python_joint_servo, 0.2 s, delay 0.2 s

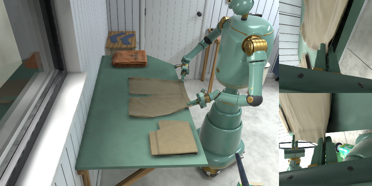R joints 10 50 -46 95 112 -39 15, 362 -178 24, 25 76 -59, -9 -59 -80, 4. L joints 1 32 -59 101 -45 -64 26, 380 163 23, 93 -1 -37, -37 -1 -93, 3. Torso joints 416. Base. Camera 804 1531 1039, -3 -83 -55, -100 4 0
right.servo_j([0.182, 0.872, -0.795, 1.660, 1.954, -0.684, 0.270])
right.gripper.move(0.004)
left.servo_j([0.009, 0.563, -1.024, 1.760, -0.784, -1.111, 0.449])
left.gripper.move(0.003)
torso.move(0.416)
base.move(0.000, 0.000, 0.000)

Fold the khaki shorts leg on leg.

right.servo_j([0.179, 0.875, -0.793, 1.661, 1.958, -0.684, 0.267])
right.gripper.move(0.012)
left.servo_j([0.009, 0.561, -1.023, 1.758, -0.786, -1.112, 0.451])
left.gripper.move(0.000)
